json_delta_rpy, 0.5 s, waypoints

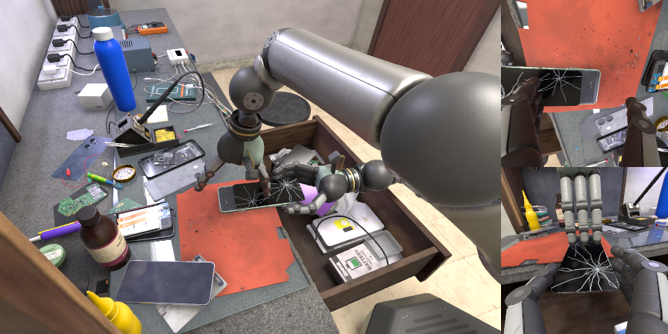R 383 508 5, 1 100 -9, 100 -1 0, 80, tips 0 -50 145, 23 48 147, 0 48 147, -23 47 147. L 387 631 51, 1 15 -99, 1 99 15, 126, tips 0 75 145, 23 -74 146, 0 -74 147, -23 -74 147. Camera -27 682 514, 70 -15 -70, -19 -98 2

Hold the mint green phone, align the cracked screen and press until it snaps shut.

{"right": {"position": {"x": 0.0, "y": -0.2, "z": 0.0}, "rotation": {"roll": 0.0, "pitch": -0.3, "yaw": -0.2}, "grip": 0.44, "thumb": {"thumb_x": 0.0, "thumb_y": 23.3, "thumb_z": -2.8}, "index": {"index_x": 0.0, "index_y": -15.3, "index_z": -1.0}, "middle": {"middle_x": 0.0, "middle_y": -15.3, "middle_z": -1.0}, "ring": {"ring_x": 0.0, "ring_y": -15.8, "ring_z": -1.0}}, "left": {"position": {"x": -0.1, "y": 13.7, "z": -8.6}, "rotation": {"roll": 0.1, "pitch": 0.0, "yaw": 0.0}, "thumb": {"thumb_x": 0.0, "thumb_y": 0.3, "thumb_z": 0.1}, "index": {"index_x": 0.0, "index_y": 0.5, "index_z": 0.2}, "middle": {"middle_x": 0.0, "middle_y": 0.1, "middle_z": 0.1}, "ring": {"ring_x": 0.0, "ring_y": 0.1, "ring_z": 0.1}}}
